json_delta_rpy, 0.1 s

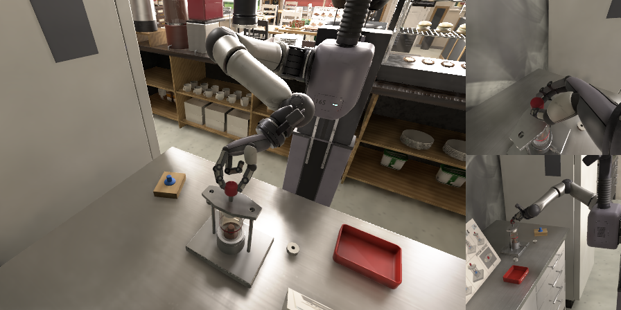R 603 -87 200, 74 18 -64, 24 -97 0, 18, tips 12 23 104, 20 54 105, 5 54 105, -8 34 51. Base. Camera 888 68 510, -71 -38 -59, -48 87 2

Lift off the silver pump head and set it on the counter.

{"arm": {"grip": 0.04, "ring": {"ring_x": 0.0, "ring_y": 0.0, "ring_z": -1.3}}}
